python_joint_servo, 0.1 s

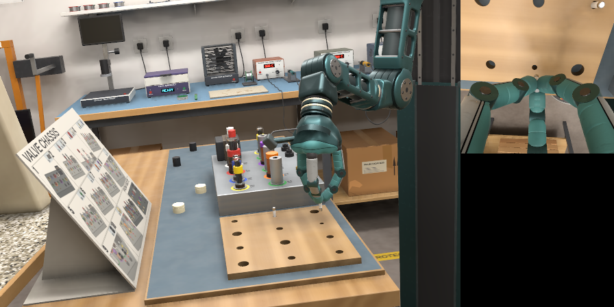R joints 0 9 106 16 -77 158, 487 27 81, 1 0 -100, -91 -40 -1, 2, tips 0 -9 151, 7 4 152, -9 5 152. Torso joints 771. Base. Camera 1274 640 452, -65 -71 -26, -71 69 -10
arm.servo_j([0.005, 0.159, 1.843, 0.274, -1.350, 2.751])
arm.gripper.move(0.002)
arm.move_thumb(0.000, -0.009, 0.151)
arm.move_index(0.007, 0.004, 0.152)
arm.move_middle(-0.009, 0.005, 0.152)
torso.move(0.771)
base.move(0.000, 0.000, 0.000)

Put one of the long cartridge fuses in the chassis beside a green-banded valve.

arm.servo_j([0.057, 0.150, 1.986, 0.283, -1.489, 2.768])
arm.gripper.move(0.000)
arm.move_thumb(0.000, -0.003, 0.148)
arm.move_index(-0.002, -0.001, 0.146)
arm.move_middle(0.000, 0.000, 0.147)
